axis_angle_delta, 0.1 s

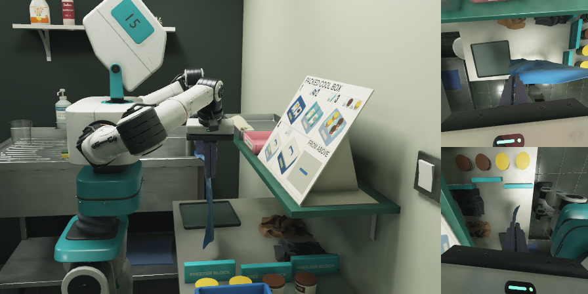R 356 -187 309, 4 25 -97, -99 13 -1, 2. L 337 76 311, 7 -1 -100, 12 -99 2, 5. Base. Camera 259 -1348 673, 10 97 -24, 99 -10 1

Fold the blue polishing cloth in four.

right position: 0.1 -0.3 0.0; rotation: -0.95 -0.14 -0.29 0.6; gripper: 0.0
left position: 0.0 0.5 0.0; rotation: 0.99 0.14 -0.03 0.9; gripper: 0.7
base: 0.0 0.0 0.0
